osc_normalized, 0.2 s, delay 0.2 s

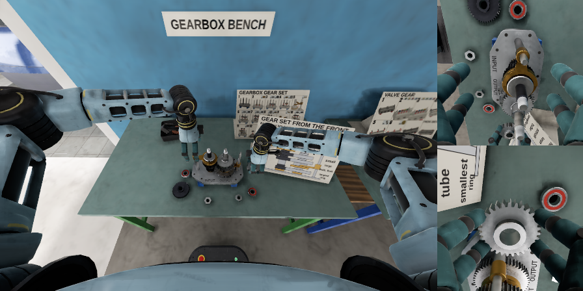R 483 -168 123, 1 0 -100, -100 0 -1, 46, tips 19 -31 130, 19 31 130, -19 29 130, -19 -30 130. L 480 99 266, 1 0 -100, 100 0 1, 81, tips 19 49 131, 19 -48 131, -19 -49 131, -19 50 131. Base. Head 0 52. Camera 131 -2 727, 62 0 -78, 0 -100 0

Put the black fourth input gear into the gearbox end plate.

[0.008, 0.071, 0.242, 0.000, 0.000, 0.000, 0.45, 0.000, 0.000, 0.000, 0.000, 0.000, 0.000, 0.000, 0.000, 0.000, 0.000, 0.000, 0.000, -0.089, 0.119, -0.237, 0.000, 0.000, 0.000, -0.45, 0.000, 0.000, 0.000, 0.000, 0.000, 0.000, 0.000, 0.000, 0.000, 0.000, 0.000, 0.000, 0.000, 0.000, 0.000, 0.000, 0.000]
